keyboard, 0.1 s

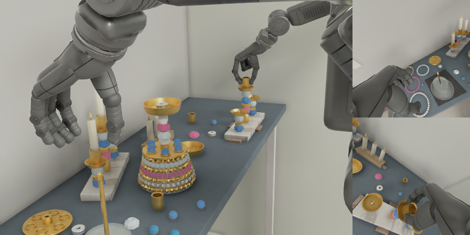R 225 344 1390, 0 100 0, -88 0 48, 21, tips 14 29 124, 24 64 125, 6 65 125, -10 41 57, -22 41 52. L -119 182 500, 8 98 18, 91 0 -41, 47, tips 15 -16 124, 21 -78 126, 4 -78 125, -12 -78 122, -27 -80 109. Base. Camera 518, -2 32 95, 100 5 0

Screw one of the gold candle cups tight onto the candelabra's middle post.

R> f1 e7 x15
